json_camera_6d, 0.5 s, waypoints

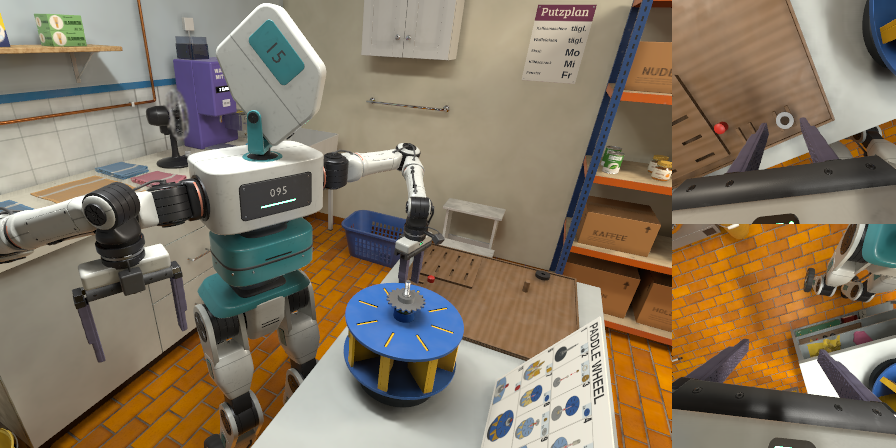R -350 205 717, -3 90 44, 80 -24 54, 128. L 229 186 1244, -3 90 44, -70 29 -65, 59. Base. Camera 768, 3 -90 -44
{"right": {"position": [-0.350, 0.205, 0.717], "rotation": [-0.594, -0.367, 0.716, 0.804, -0.238, 0.545], "gripper": 0.128}, "left": {"position": [0.229, 0.186, 1.244], "rotation": [0.715, 0.326, -0.618, -0.698, 0.294, -0.652], "gripper": 0.059}, "base": [0.000, 0.000, 0.000]}

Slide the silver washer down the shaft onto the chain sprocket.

{"right": {"position": [-0.350, 0.205, 0.717], "rotation": [-0.594, -0.367, 0.716, 0.804, -0.238, 0.545], "gripper": 0.128}, "left": {"position": [0.227, 0.219, 1.258], "rotation": [0.715, 0.325, -0.619, -0.698, 0.294, -0.653], "gripper": 0.059}, "base": [0.000, 0.000, 0.000]}
